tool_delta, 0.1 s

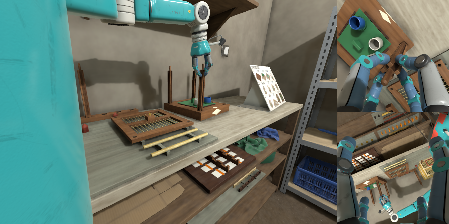R 354 -80 -93, -48 77 42, -71 -62 33, 126, tips 0 -73 123, 72 0 123, 0 72 123, -72 0 123. L 151 -3 613, 21 96 20, 66 1 -75, 16, tips 0 15 123, 15 0 124, 0 -15 124, -16 0 123. Base. Head 55 16. Camera 215, 0 28 96, 100 0 0

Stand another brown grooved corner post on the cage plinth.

R500500500t500500500m500500500 L500500501500500500509t500507500i506500500m500493500r493500500 B500500500
